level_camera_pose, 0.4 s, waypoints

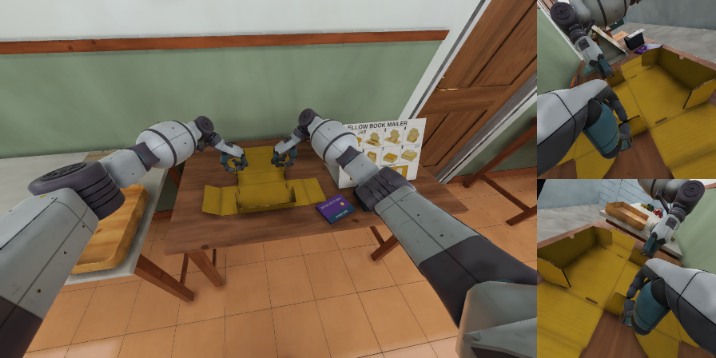R 77 617 663, 1 99 -13, -99 -1 -15, 0, tips 25 48 129, 28 72 126, 9 54 90. L -157 615 630, 3 99 -13, -99 1 -15, 0, tips 24 -43 133, 29 -67 127, 9 -54 93. Base. Head -9 47. Camera 1461, 0 73 68, 100 0 0
R519654416501599487401499485000t500500500i500500500m500500500 L461654407503599487401501485000t500500500i500500500m500500500 B500500500 E500500

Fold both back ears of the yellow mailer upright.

R520657416502599486401500485000t501514494i500491502m500500494 L460657408503599486401501485000i498497508
